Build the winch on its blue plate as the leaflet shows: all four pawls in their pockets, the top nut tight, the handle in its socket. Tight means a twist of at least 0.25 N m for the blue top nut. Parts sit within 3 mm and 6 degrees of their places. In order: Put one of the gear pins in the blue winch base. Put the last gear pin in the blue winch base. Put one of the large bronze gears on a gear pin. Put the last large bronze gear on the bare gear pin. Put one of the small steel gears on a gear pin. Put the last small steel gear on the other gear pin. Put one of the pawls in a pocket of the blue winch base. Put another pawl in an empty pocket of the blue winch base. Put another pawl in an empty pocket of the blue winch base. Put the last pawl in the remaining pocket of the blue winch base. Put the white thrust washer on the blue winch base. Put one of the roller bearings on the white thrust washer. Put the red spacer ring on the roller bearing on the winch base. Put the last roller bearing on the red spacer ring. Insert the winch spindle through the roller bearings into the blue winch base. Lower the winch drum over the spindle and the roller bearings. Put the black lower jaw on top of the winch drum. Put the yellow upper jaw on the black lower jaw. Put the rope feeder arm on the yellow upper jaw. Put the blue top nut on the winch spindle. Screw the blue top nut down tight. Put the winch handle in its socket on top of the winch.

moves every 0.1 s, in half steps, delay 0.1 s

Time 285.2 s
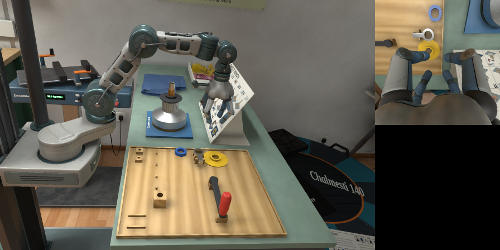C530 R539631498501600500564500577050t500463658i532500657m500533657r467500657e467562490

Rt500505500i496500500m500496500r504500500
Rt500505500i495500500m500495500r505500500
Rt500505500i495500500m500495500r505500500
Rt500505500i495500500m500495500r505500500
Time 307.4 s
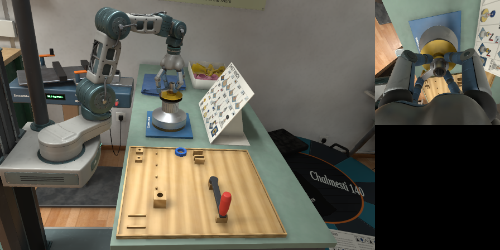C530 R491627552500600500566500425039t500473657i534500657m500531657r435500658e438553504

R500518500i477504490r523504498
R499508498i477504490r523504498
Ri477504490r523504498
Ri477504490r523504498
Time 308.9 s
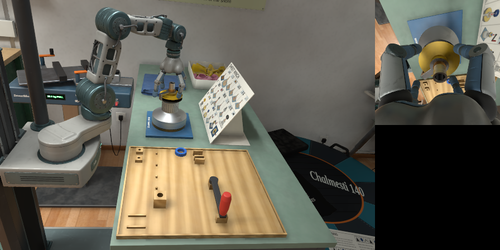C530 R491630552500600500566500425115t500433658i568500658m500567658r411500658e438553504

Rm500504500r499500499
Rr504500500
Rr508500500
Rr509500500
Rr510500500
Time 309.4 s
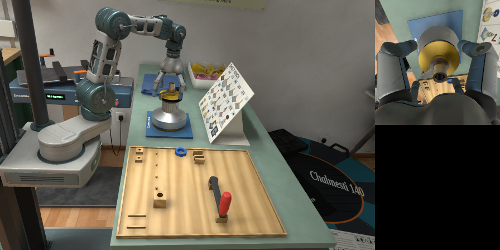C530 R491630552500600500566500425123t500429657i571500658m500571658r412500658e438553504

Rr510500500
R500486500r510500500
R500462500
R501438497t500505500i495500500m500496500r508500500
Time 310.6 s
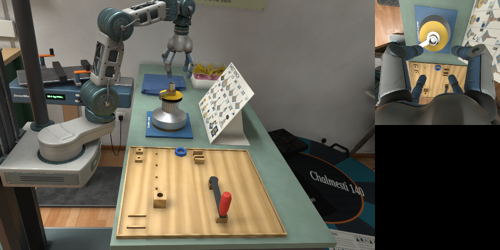C530 R499601538500600500587500450085t500447658i551500658m500552658r447500658e443552495

R527482423500462500500t500511500i489500500m500489500r513500500
R525492423498460501500i493500500m500493500r509500500
R523508429498462501500t500505499i493500498m500493498r507500498
R518528437500462500500t500504500i496500500m500495500r505500500
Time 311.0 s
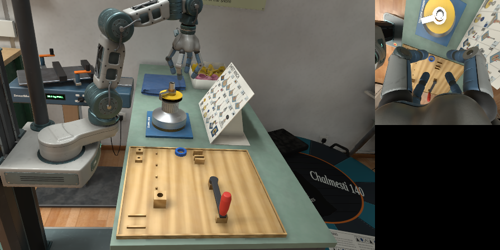C530 R504598522500600500597500476061t500460657i540500658m500540658r459500658e444551487

R513544444500462500500t500504499i493500498m500493498r507500498
R509556450499460498500t500509498i487500496m500487496r514500496e485496476
R507566456500460500500t500502499i497500499m500497499r503500499
R505574461500462500500t500505499i492500498m500492498r508500498
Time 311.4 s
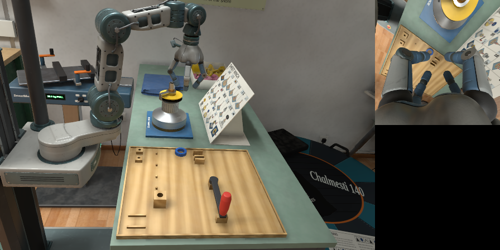C530 R507608511500600500600500504045t500467656i531500655m500531655r469500655e441550481

R505578461500462500500t500496502i507500503m500506503r493500503
R505584463500462500500r494500502
R503588466500462500500
R502590469500462500500
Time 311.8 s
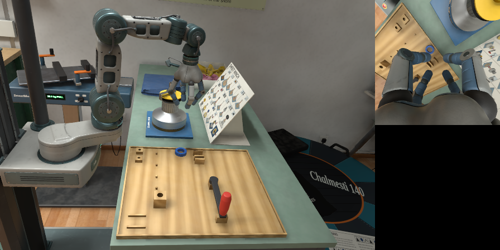C530 R508625503499600500595500531050t500464657i534500657m500534657r466500657e442550477

R502592469499462498500m500502500
R502596471499462498500
R501598471500462500500
R499596474500462500500
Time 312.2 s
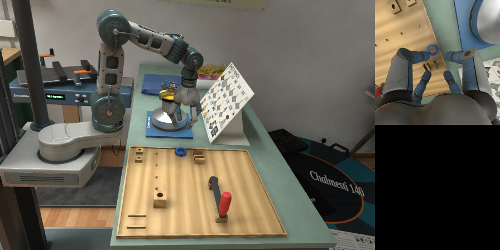C530 R508642498500600500584500554053t500464658i536500658m500536658r464500657e446550475

R500590476502466499500
R498576481501472497500
R498556486501480497500
R499534492499488498500
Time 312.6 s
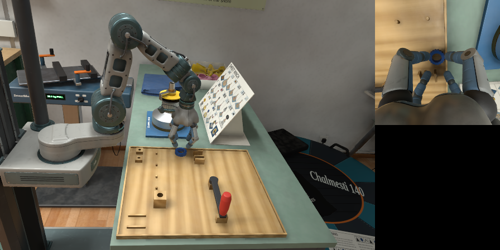C530 R508661493499600500569500573054t500464658i536500658m500536657r464500657e455552475

R500514496500494500500
hold
hold
hold
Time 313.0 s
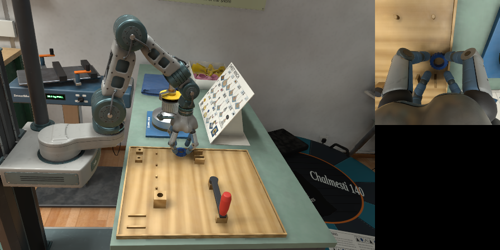C530 R508666492500600500564500577054t500464658i536500658m500536657r464500657e457552475

R501512502
R501524502
R500526500
R499520498
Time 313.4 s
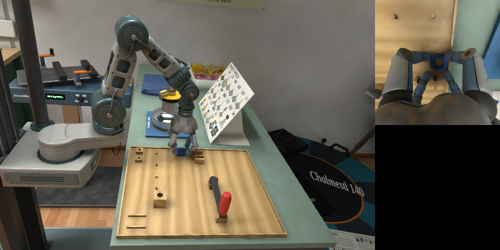C530 R508668492500600500564500577054t500464658i536500658m500536657r464500657e459553475

hold
Rt500506500i496500500m500496500r504500500
hold
Rr504500500
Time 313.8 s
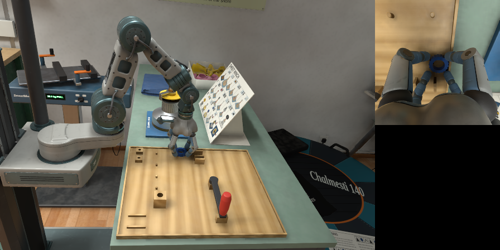C530 R508670492500600501564499577050t500466658i536500657m500536657r465500657e460553475

Rt500506499i496500500m500496500r504500500
R501508497m500501500r504500500
Rt500501500i501500500m500501500r504500500
Rm500499500r499500500
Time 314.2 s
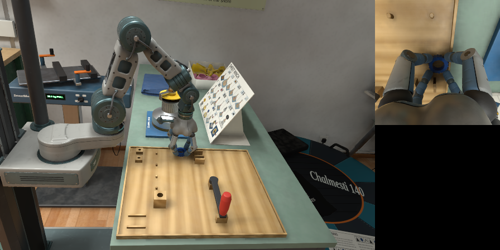C530 R508670492499600501564499577044t500471658i535500657m500534657r470500657e461553475

Rt500506498i492500498m500491497r507500497
Rt500511495i484500495m500482494r515500494
Rt500515493i478500492m500477491r521500491
Rt500514494i481500493r519500492
hold
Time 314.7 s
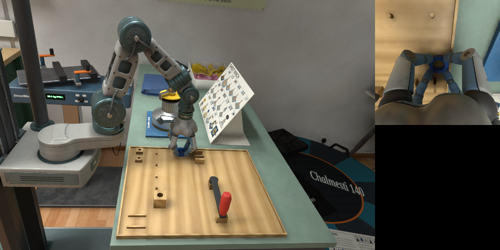C530 R508670492500600501564499577041t500472657i532500656m500532657r472500656e461553476

hold
R500484500498498501500
R500460504498494501500
R496434515500484500500t500507498i490500496m500487495r510500496
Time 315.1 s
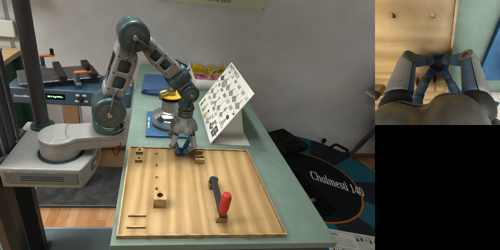C530 R508666492500600500563500578028t500478655i526500654m500525655r479500654e458552475

R493414525499474498500t500507497i489500495m500487494r511500495
R493400529500466500500t500508497i487500495m500486494r512500494
R492394532500462500500
R492392532498460501500
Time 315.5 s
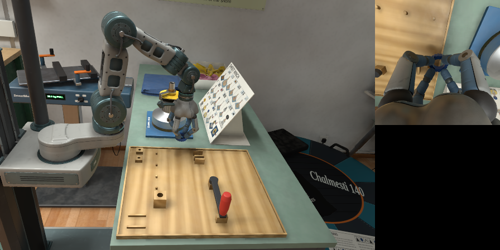C530 R507647498501600501544499590028t500478655i526500655m500525655r479500654e447550472

R491394534498460501500m500485493
R490398537501462502500
R491400539501462502500
R491406543498460501500
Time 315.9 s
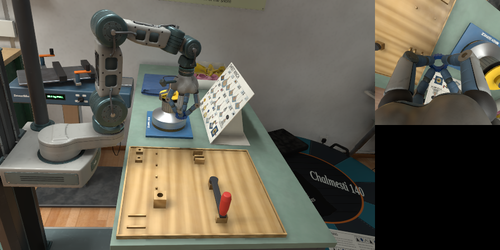C530 R505628504500600501521499598028t500478655i526500655m500525655r479500654e442550471

R488414551498460501500
R485422559501460502500
R484430562501460502500
R483444566500462500500e503502547
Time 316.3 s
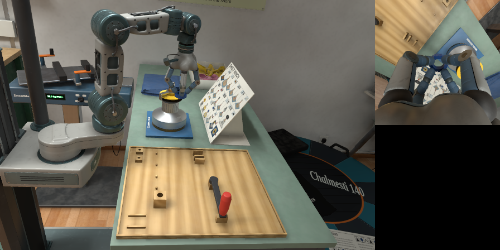C530 R502609517500600500490500599028t500478655i526500655m500525655r479500654e443550475

R481458572500464500500e501502556
R476470585500464500500
R475480592500464500500
R475496592500462500500
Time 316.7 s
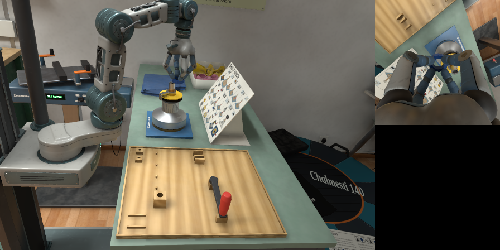C530 R498602533500600500464500593028t500478655i526500655m500525655r479500654e445551486

R474512590500462500500
R478530575500464500500
R486544557502466499500
R490548537502472499500
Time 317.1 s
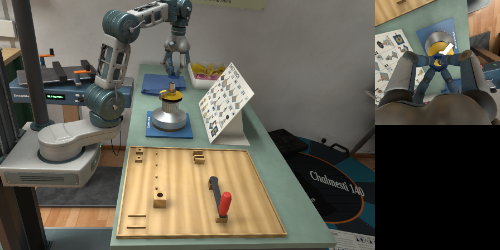C530 R494606548500600499444501583028t500478655i526500655m500525655r478500654e447552494

R493544523502480499500
R496530511500490500500
hold
hold
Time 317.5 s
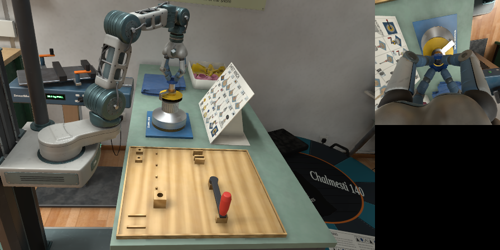C530 R492614553500600500434500575028t500478655i526500655m500525655r478500654e448553496

hold
R499508498
R500516500
R500524500
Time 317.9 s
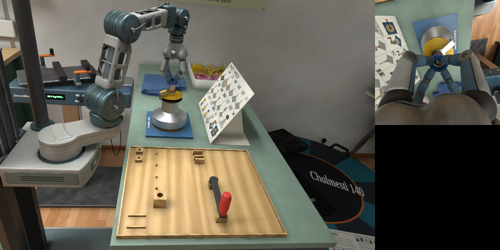C530 R493615552500600500434500575028t500478655i526500655m500525655r478500654e448553496

R500528500
R499526498
R500518500
R500514500
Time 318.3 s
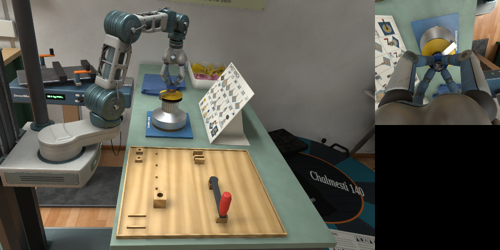C530 R493620552500600500434500575028t500478655i526500655m500525655r478500654e448553496

R500512500
hold
hold
R500500500
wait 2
Rt500506497i489500495m500488494r510500495
Rt500498499i498500498m500497498r500500499
Rt500488502i508500502m500508502r488500503
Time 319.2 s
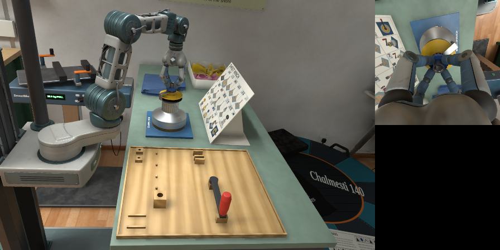C530 R493622552500600500434500575028t500478655i526500655m500525655r479500654e448553496

Rt500485502i511500502m500513502r484500503
Ri512500503m500514503r485500503
Rt500494501m500508501
Ri503500501
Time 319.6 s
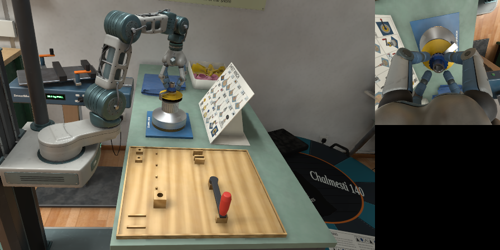C530 R493622553500600500434500575055t500463657i537500657m500537657r464500657e448553496

hold
R497504499
R495512498
R495514498t500505500i495500500m500496500r504500500
hold
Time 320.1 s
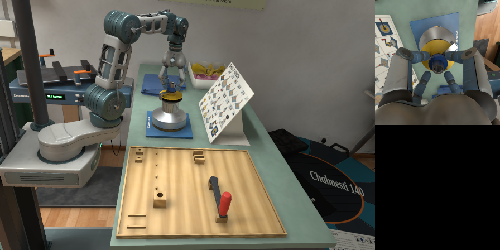C530 R492623552500600500434500575056t500463657i538500658m500538657r463500657e448553496

Rt500505500i495500500r504500500
Rt500505500i495500500m500496500r504500500
Rt500505500i495500500m500496500r504500500
Rt500500499i495500500m500496500r505500500
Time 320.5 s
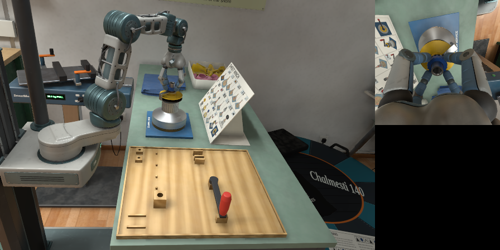C530 R492624552500600500434500575047t500468658i532500658m500534657r467500657e447553496

Rt500502499i498500499m500499500r501500500
Rt500507497i490500496m500492497r509500497
Rt500513496i482500493m500484494r517500493
Rt500516494i478500490m500479491r522500490
hold
Rt500514494
hold
hold
R500500500
R501502502
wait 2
R500502500500524500500
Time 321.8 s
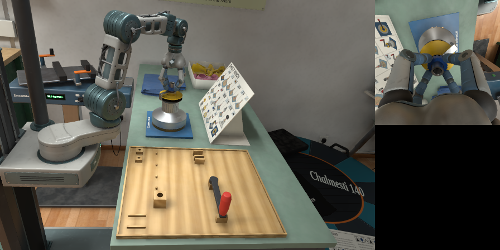C530 R492624552500600500434500575042t500470657i530500657m500531657r469500657e448553496

R500502500500552500500
R501502502500580500500
R501502502500596500500
R501502502500604500500
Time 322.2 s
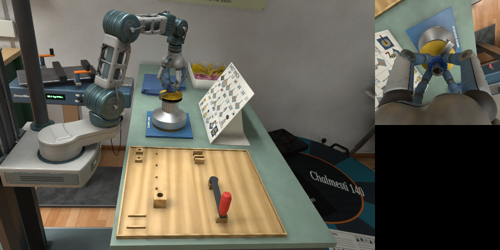C530 R492624552500600500462500592042t500470657i530500657m500531657r469500657e447553496

R500502500500606500500e482498514
R500502500500606500500
R500502500500606500500
R500502500500606500500
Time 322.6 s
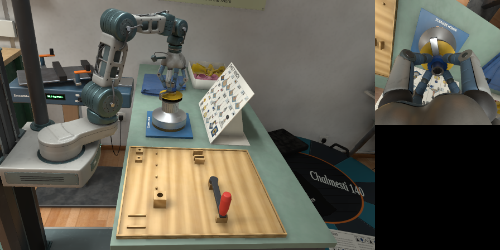C530 R492624552500600500544500590041t500470657i530500657m500531657r469500657e443552499

R502502499500606500500
R502502499500606500500
R502502499500606500500
R502502499500606500500
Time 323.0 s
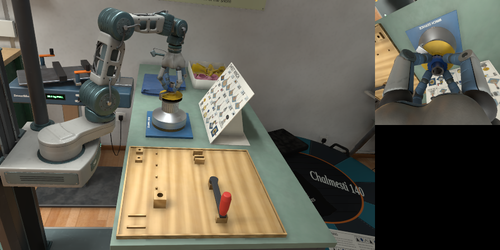C530 R492624552500600500594500535041t500470657i530500657m500531657r469500657e441552502

R502502499500606500500
R502502499500606500500
R500502500500606500500
R499502498500606500500
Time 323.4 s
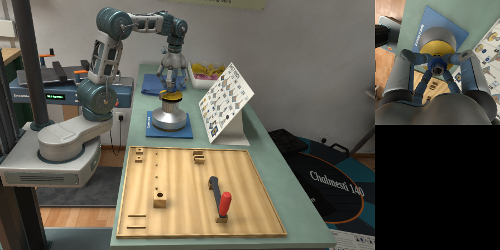C530 R492624553500600500595500470041t500470657i530500657m500531657r469500657e439553503

R499502498501606502500
R499500498501606502500
R499500498500606500500
R499502498500606500500t500513495m500480491
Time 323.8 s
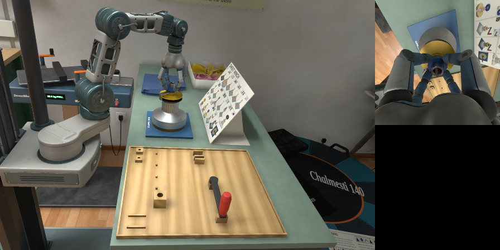C530 R492624552500600501548501412041t500470657i530500657m500531657r469500657e437553505

R499502498500604500500
R499500498498590501500
R499500498498570501500
R499500498500540500500
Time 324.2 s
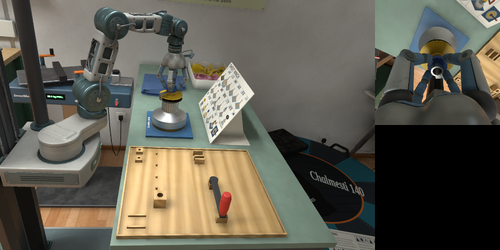C530 R492624552500600500472500404041t500470657i530500657m500531657r469500657e436553508

hold
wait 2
Rt500507498i489500496m500490496r511500496
Rt500499500i499500500m500499500r499500500
Rt500498500i502500500m500502500r498500500
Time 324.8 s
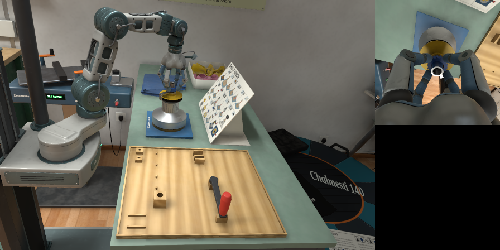C530 R492624552500600500461500408042t500470657i530500657m500531657r469500657e435553508

Rt500496500i504500500m500504500r496500500
Rt500496500i504500500m500504500r496500500
hold
R500500500i504500500
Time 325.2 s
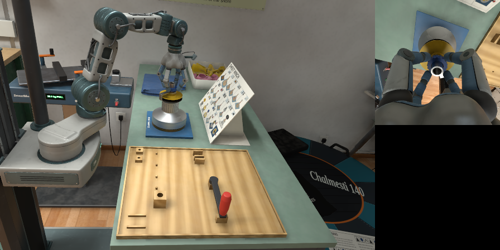C530 R492625552500600500461500408052t500464657i535500658m500535657r464500657e435553508

Rt500499500m500502500
R500500500500486500500t500499500r499500500
R500500500500462500500t500499500
R500500500500434500500t500499500e502500499
R500500500500410500500
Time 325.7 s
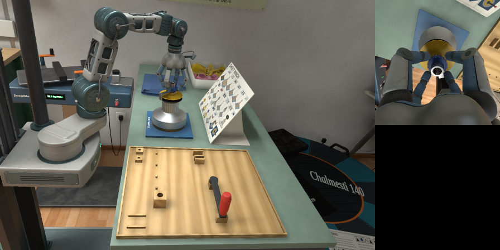C530 R492625552500600500479500402055t500463657i537500658m500537657r463500657e436553507

R500500500500396500500
R502500499500392500500
R502500499500392500500
R500500500500392500500
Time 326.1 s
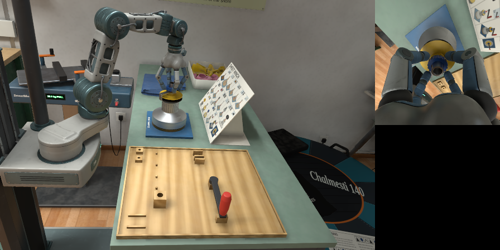C530 R492625552500600500541500409055t500463657i537500658m500537657r463500657e437553506

R500500500500392500500
R499500498500392500500
R500500500500392500500
R500500500500392500500
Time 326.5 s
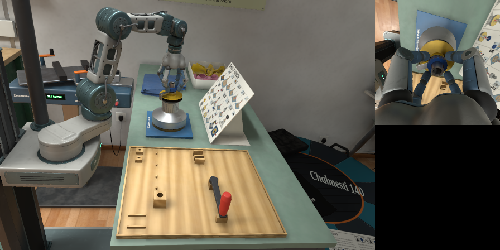C530 R492625552501600500593500464055t500463657i537500658m500537657r463500657e439553503

R500500500498394501500
R500500500498394501500
R500500500501392502500
R500500500501392502500
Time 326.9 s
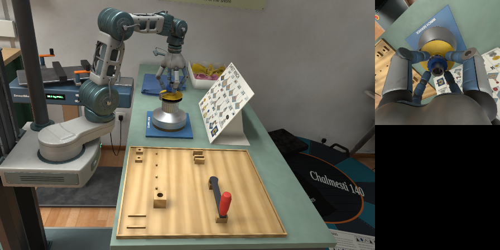C530 R492625552500600500592500539055t500463657i537500658m500537657r463500657e441552501

R501498497500392500500e508500492
R500498500500392500500
R500500500500392500500
R502500499500392500500
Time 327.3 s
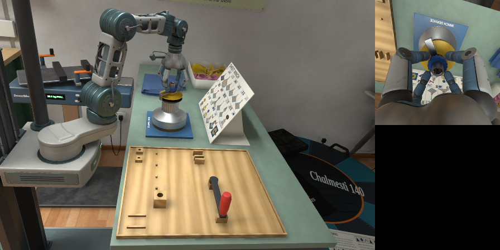C530 R492624552500600500538500593055t500463657i538500658m500537657r463500657e444552499

R500500500500392500500
R498500501500392500500
R500500500500394500500
R501500497502394499500
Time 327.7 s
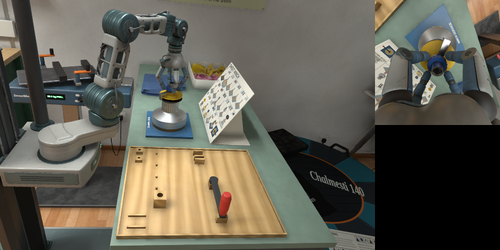C530 R492625552500600500453500588055t500463657i538500658m500537657r463500657e447553496

R499500498502392499500
R500500500500392500500
R500500500500392500500
R500500500500392500500
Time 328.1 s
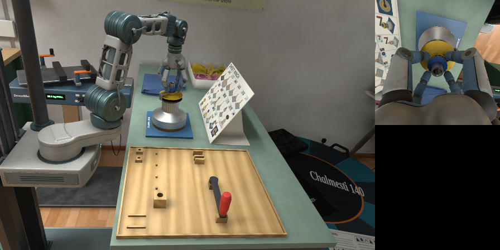C530 R492625552500600500408500539055t500463657i538500658m500537657r463500657e449553495

R499498498500402500500
R500498500500418500500
R501500502502444499500
R500500500502474499500
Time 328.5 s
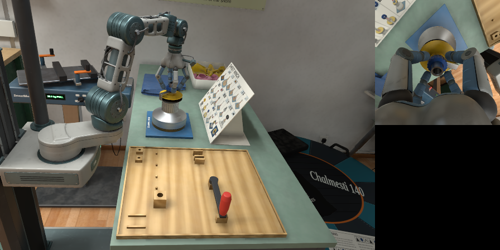C530 R492624552500600500406500466055t500463657i538500658m500537657r463500657e451554493

R499500498
hold
Rt500505500i494500500m500496500r505500500
hold
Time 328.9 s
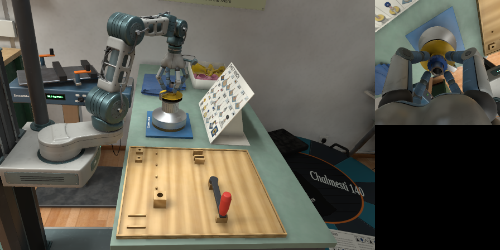C530 R492625552500600500408500460054t500464657i537500658m500537657r463500657e451554492

hold
Rt500505500i494500500m500496500r505500500
Rt500499500i499500499m500496500r500500501
Rt500501500i498500499m500501500r501500500
Rt500506498i490500497m500493498r509500497
Rt500512496i482500493m500485494r517500493
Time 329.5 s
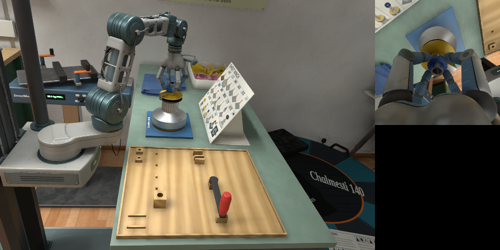C530 R492625552500600501408500460045t500468657i532500658m500532657r468500658e451554492

Rt500515494i476500490m500479491r523500490
hold
R500500500500514500500
R500500500500540500500
R500498500500570500500
R500500500500594500500e486496513
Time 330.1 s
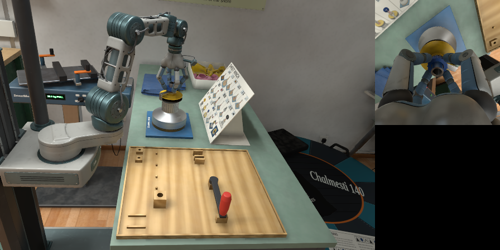C530 R492625552500600500402500478043t500469657i531500657m500531657r468500657e451553493

R500500500500608500500
R500500500500612500500
R500500500500612500500
R500498500500614500500
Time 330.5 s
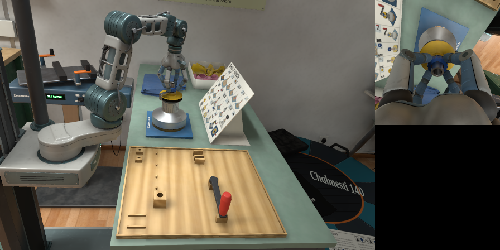C530 R492625552500600500410500543043t500469657i531500657m500531657r469500657e448553495

R500498500500614500500
R500500500501612502500
R500500500501612502500
R500498500500614500500
